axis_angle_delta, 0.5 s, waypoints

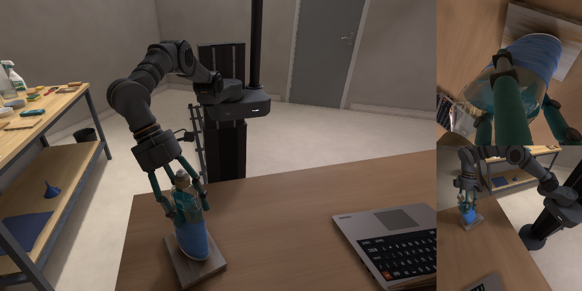R 703 -232 153, 36 34 -87, -20 -88 -43, 70. Camera 1109 -215 572, -85 12 -51, 17 98 -5

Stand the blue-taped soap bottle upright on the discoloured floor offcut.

position: -0.1 0.0 0.3; rotation: 0.53 -0.81 0.25 0.1; gripper: 6.1
